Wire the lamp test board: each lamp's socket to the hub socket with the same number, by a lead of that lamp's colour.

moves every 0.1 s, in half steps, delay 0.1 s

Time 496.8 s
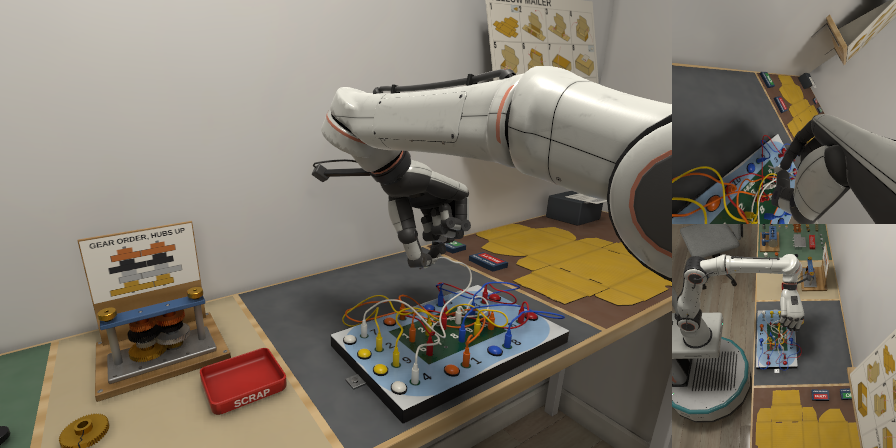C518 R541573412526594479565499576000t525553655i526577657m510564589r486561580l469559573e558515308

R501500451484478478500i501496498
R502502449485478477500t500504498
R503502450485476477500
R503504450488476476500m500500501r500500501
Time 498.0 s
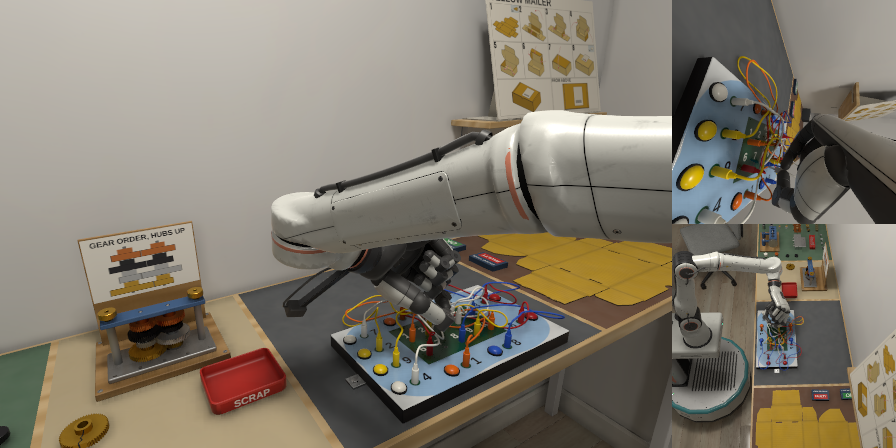C518 R544585389577561483521500598000t524553655i526577657m509563592r486560582l469558575e560512296

R501510498r500500501
Rt501502499m500500502l500500501
hold
hold
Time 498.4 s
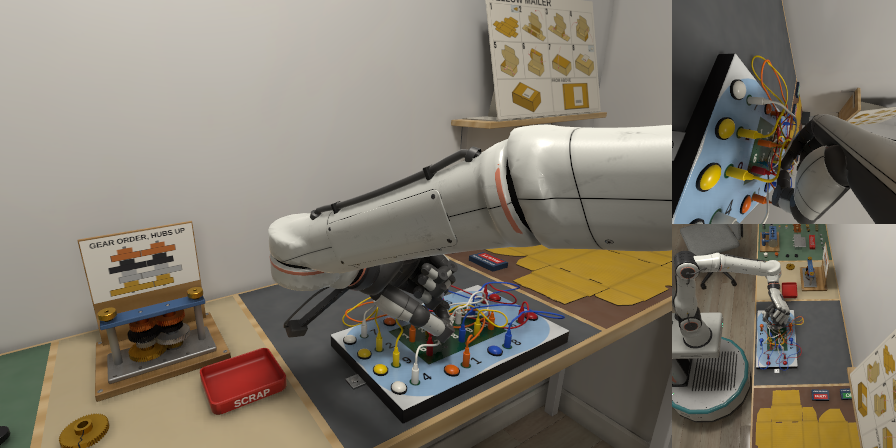C518 R544588389579559485519499598000t524554655i526578657m509563594r486559584l469558576e559512296

hold
R503486499
R503470499
R503446499
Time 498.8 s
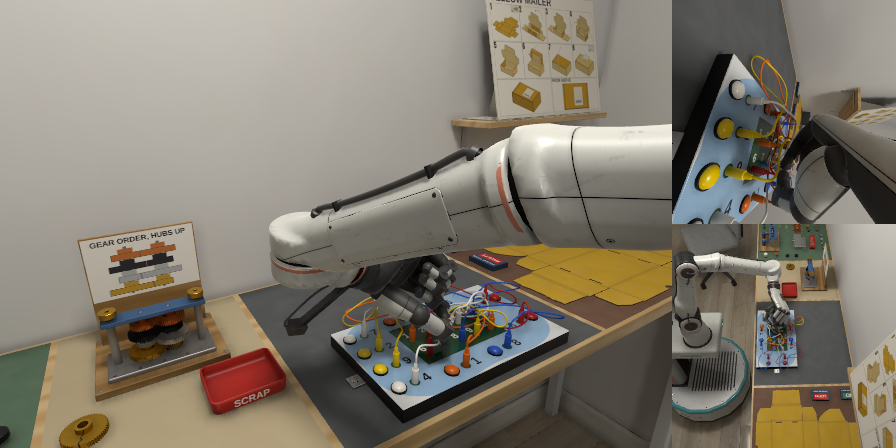C518 R544587389579560485519499598000t525553655i526578657m509562595r486559584l469558576e559512296

R502426501
R500412509500498500500
R499410520498494499500
R499406538498490499500t500503498i501496498m500500499
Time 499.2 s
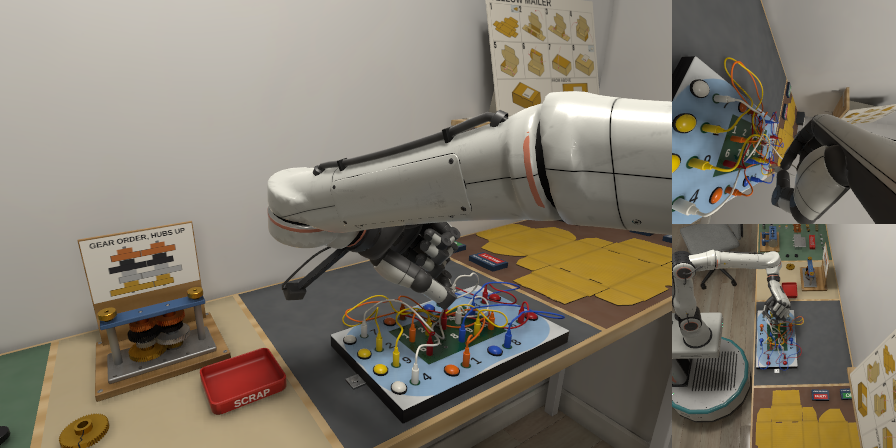C518 R544572390579560486518499598000t525553655i526578657m509562595r486559584l469558576e562511294

R498410548500488500500i501497498
R497414555501486498500i501496498r500500499l501500499
R496416556501484498500t500504498m500501498r499501498l501501498
R495420563503484499500t500505498m500501497r499501497l500501497
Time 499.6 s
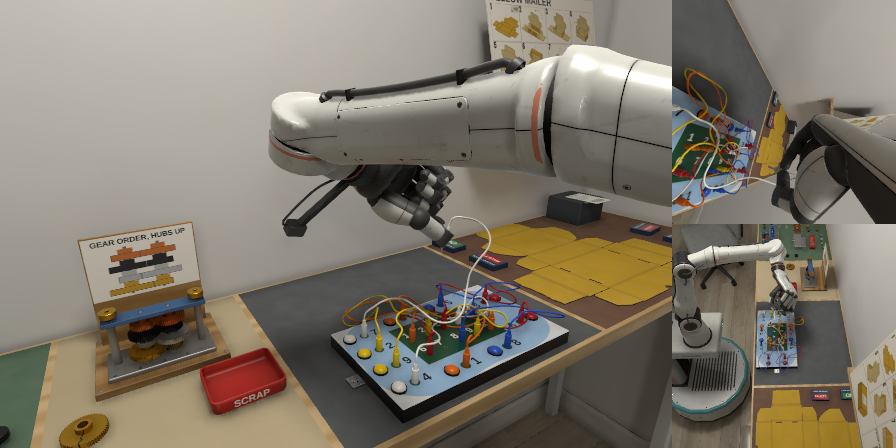C518 R543552401580560492509500600000t525553654i527577657m509562594r486559584l469558576e561511296

R495428571502484501500i500495497m500501497r500501497
R493446582502484501500t501506498i501494497m500500497
R493460591503484499500r500501498l500501499
R493478596503484499500t501506497m500500499
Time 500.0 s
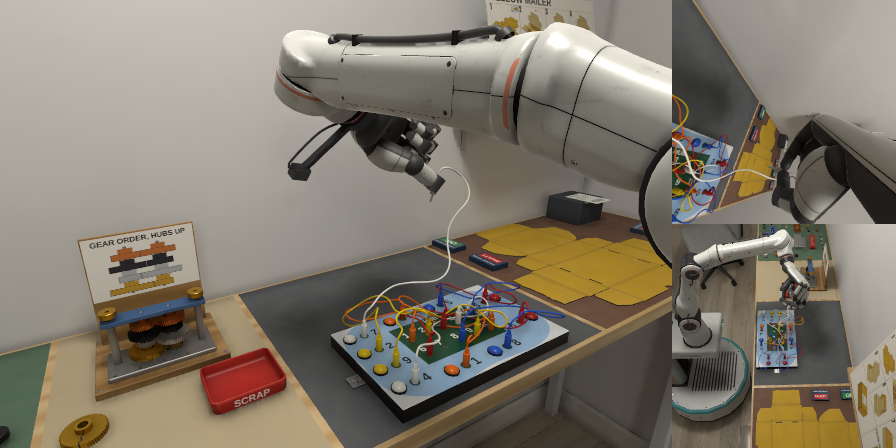C518 R542537417580560501498501600000t524553655i526577657m509564590r486560581l469559573e557514303

R493492596503486499500
R493500596503488499500
R493504596503488499500
R492506595504486500500
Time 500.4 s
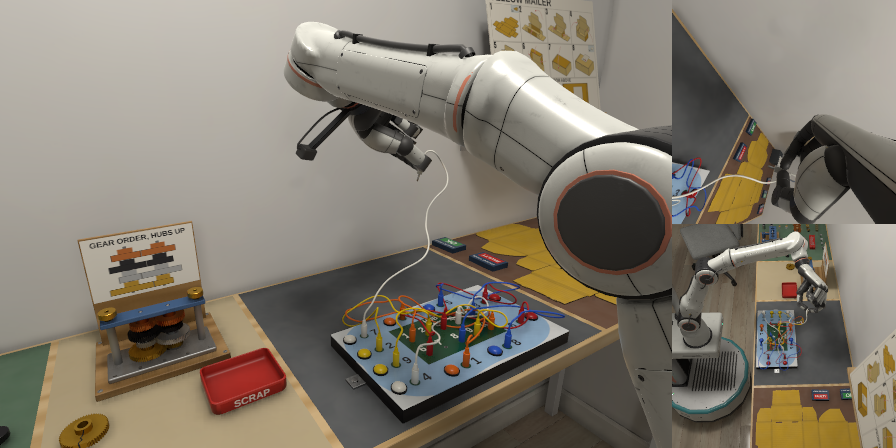C518 R540534438580560508489501599000t525554655i527577657m509563589r486561580l468560573e550520318

R489510591504488500500
R478532572503492499500
R467558546
R457574509
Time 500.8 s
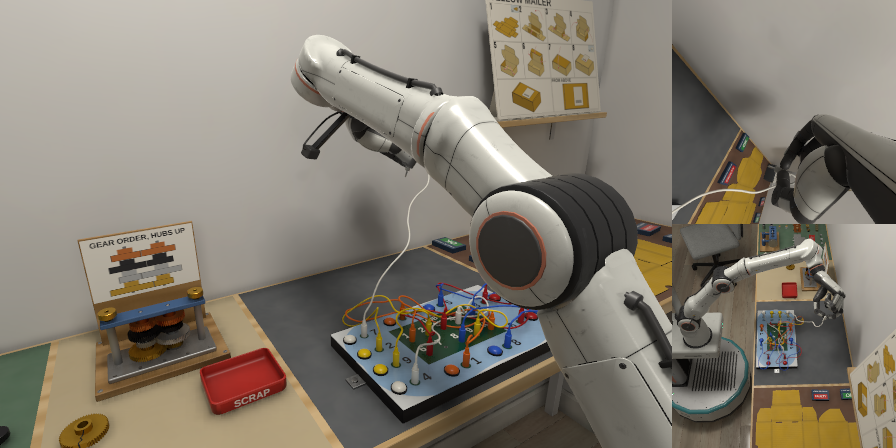C518 R537538457579560513483501598000t525554655i527577657m509564589r486561580l468560573e544531333

R454580476504502502500
R454582458502506501500
R459582449500508500500
R478564434501512498500
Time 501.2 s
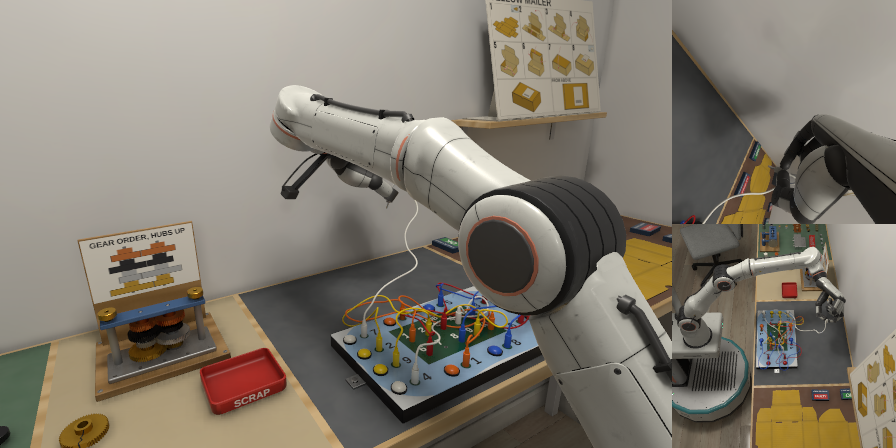C518 R527555455579560513485500599000t525554655i527577657m509564589r486561580l468560573e541530330

R497544415501516498500
R516520405499518497500
R528506402497518496500
R534500400497518496500
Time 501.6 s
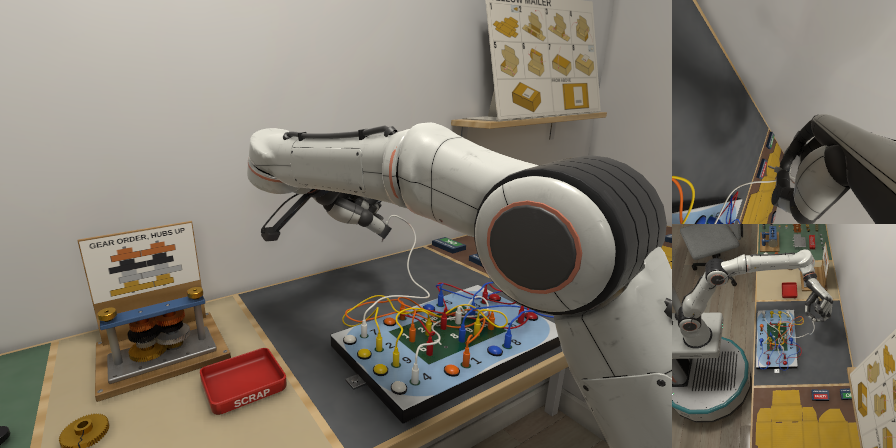C518 R526565438582558506494498600000t525554655i527577657m509564589r486561580l468560573e543524320

R536500399497518496500
R539502403497518496500
R541504404497518496500
R544506406496516498500
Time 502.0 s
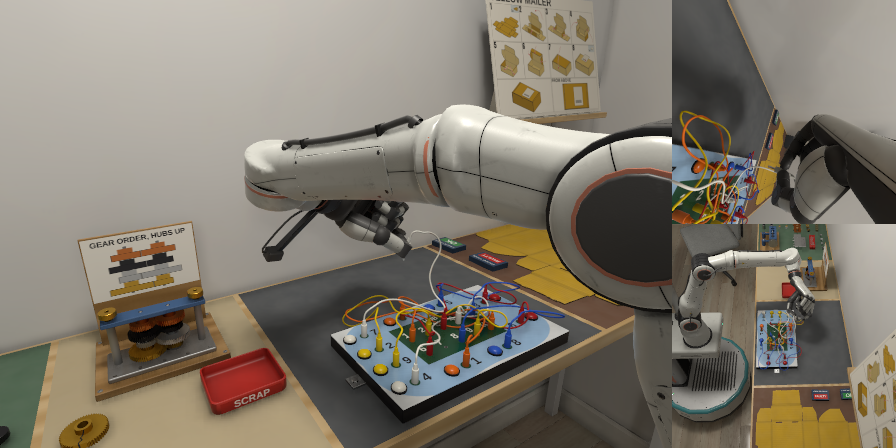C518 R533566416583556497505498600000t525554655i527577657m509564589r486561580l468560573e550517308

R546510407496516498500
R543524417496514498500
R536538431497512501500
R525550457497510501500
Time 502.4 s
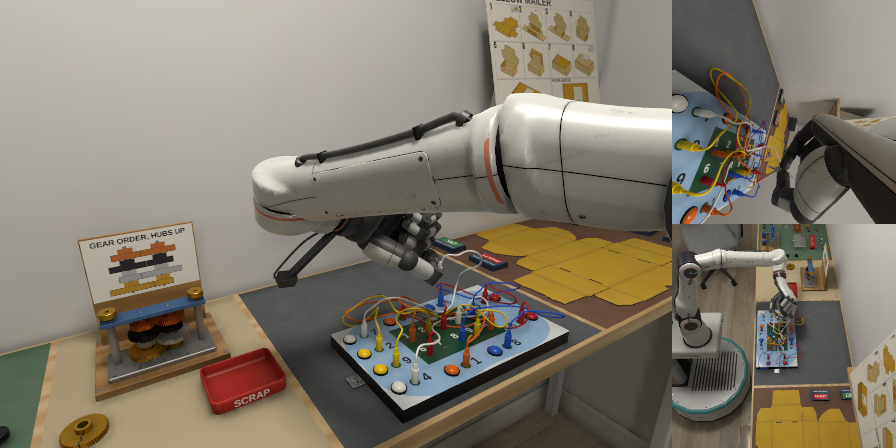C518 R542569396583555489515498599000t525554655i527577657m509564589r486561580l468560573e558512297

R513558480
R503560495
R501552498t500505498
R500538500t500504498i500495497
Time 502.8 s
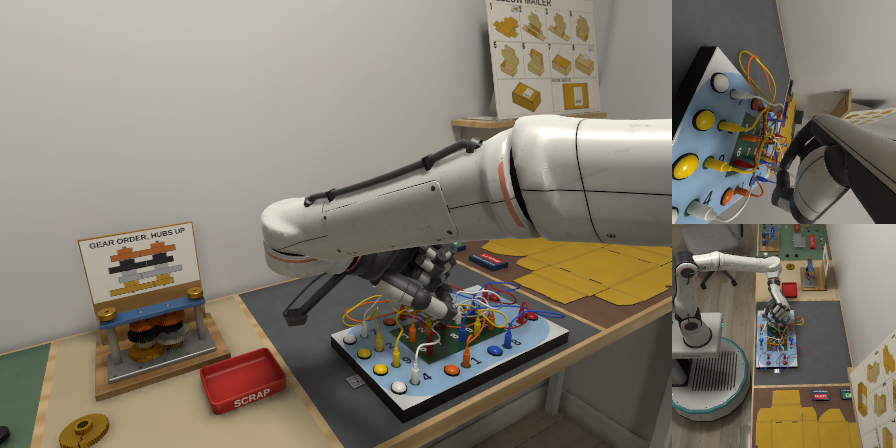C518 R545581389583554485519498598000t525554655i527577657m509564589r486561580l468560573e559512296

R503522499t500505498
R503508499t500504498
Rt500503498i500497498l501499500
Rt500502499m500500503r500499502l501499502
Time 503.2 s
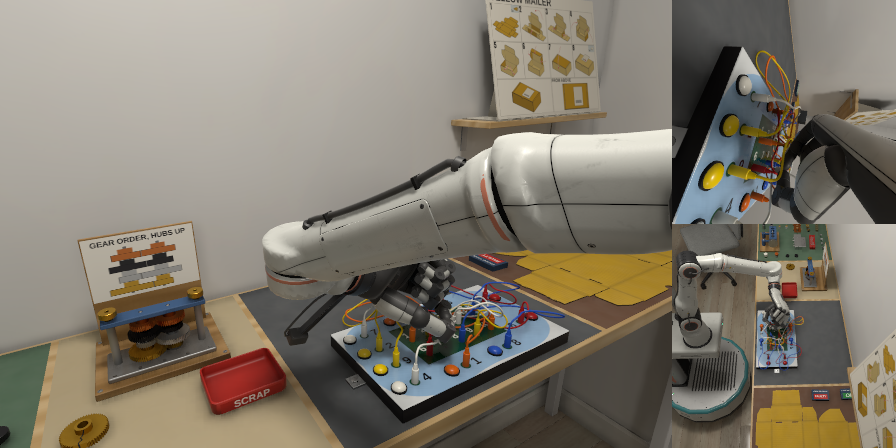C518 R545587389583554485519499598000t524554655i526577657m509564589r486561580l468560573e557512298

Rm500499504r500499503
Rm500499504r500499503l501499503
R501500498r500499502
hold
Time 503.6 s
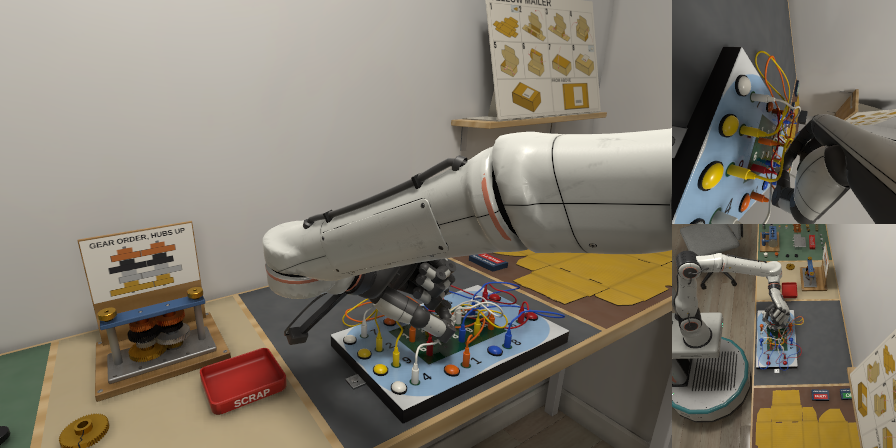C518 R545587389582555485519499598000t524553654i526577657m509562593r486560583l469558575e557512298

hold
R502502501498500499500
R500508500496500498500
R500510500495500497500
R500508500495500497500
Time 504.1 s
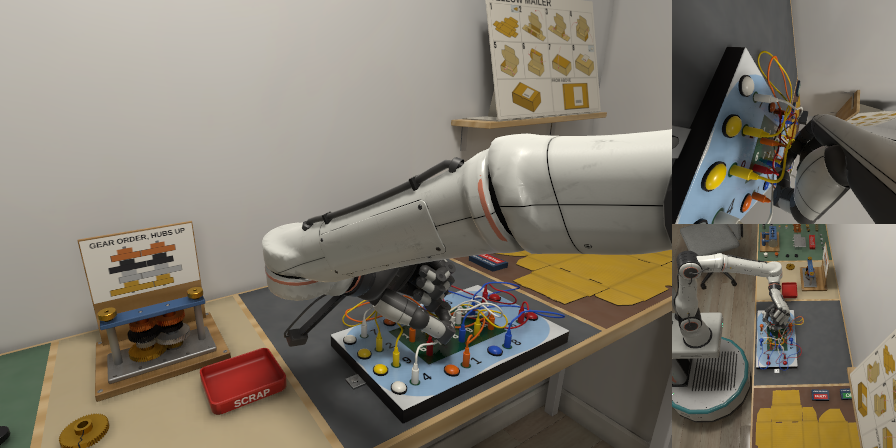C518 R545588389583554484519500598000t524553654i526577657m509562593r486559583l469558576e557513299

R502508501
R503508499
R501508498
R501508498
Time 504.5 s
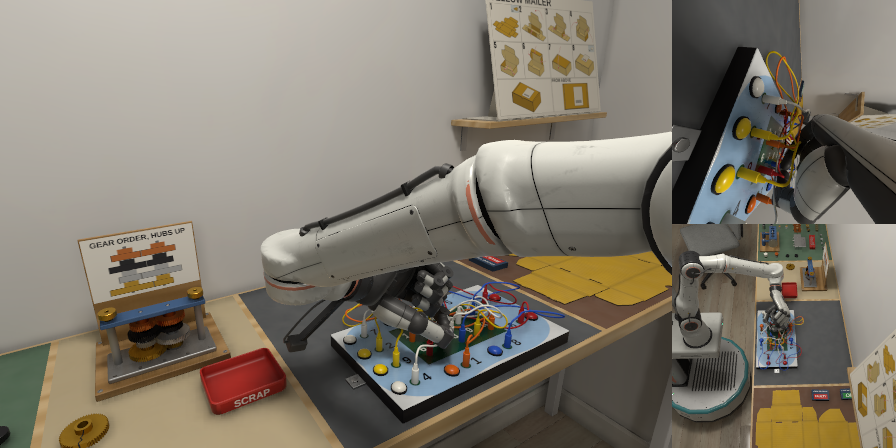C518 R545590389583552483519502598000t524553654i526577657m509562593r486559583l469558576e555513300

R498506499
R497502501501500503500
R497498501
R498498499501500503500
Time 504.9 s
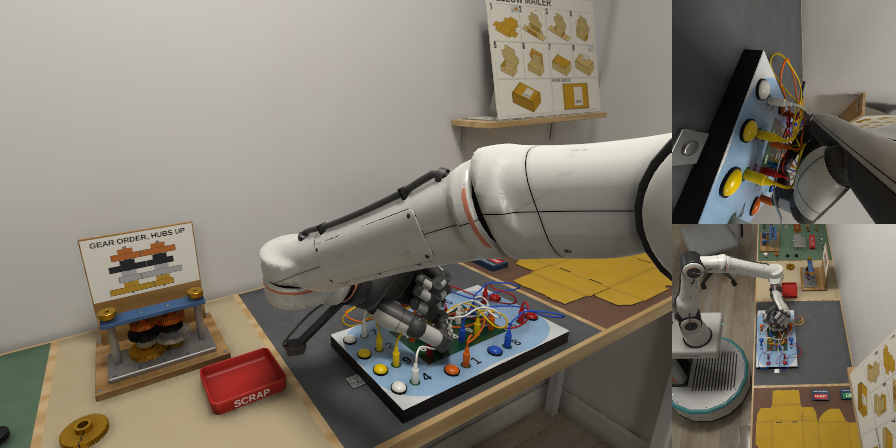C518 R544592389583553483519502598000t524553655i526578657m509562593r486559583l469558576e555513300

hold
hold
hold
hold
hold
